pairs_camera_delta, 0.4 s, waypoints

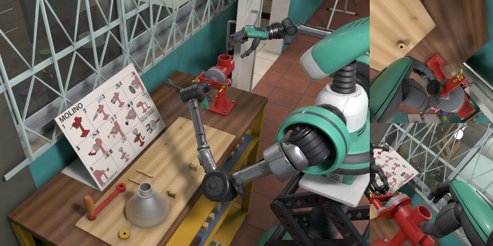R 212 -291 1571, -60 65 46, -79 -45 -41, 50, tips 15 15 124, 24 79 125, 6 80 125, -10 40 66, -21 39 59. L 80 -133 1524, 46 -54 71, 16 -73 -66, 28, tips 16 -23 124, 23 -67 126, 7 -66 125, -10 -43 56, -22 -42 51. Base. Camera 1024, 0 -79 -62

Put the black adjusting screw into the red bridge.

R: grip=+1 thumb thumb_x=+0 thumb_y=+0 thumb_z=+0 index index_x=+0 index_y=+0 index_z=+0 middle middle_x=+0 middle_y=+0 middle_z=+0 ring ring_x=+0 ring_y=+0 ring_z=+0 little little_x=+0 little_y=+0 little_z=+0 | L: position x=+3 y=-3 z=+4 rotation rx=-0.2 ry=-0.2 rz=-0.2 grip=-15 thumb thumb_x=+2 thumb_y=-20 thumb_z=-5 index index_x=-2 index_y=+13 index_z=-4 middle middle_x=+0 middle_y=+7 middle_z=-2 ring ring_x=+0 ring_y=+0 ring_z=+0 little little_x=+1 little_y=+0 little_z=+0 | base forward=+0 left=+0 turn_left=+0.0
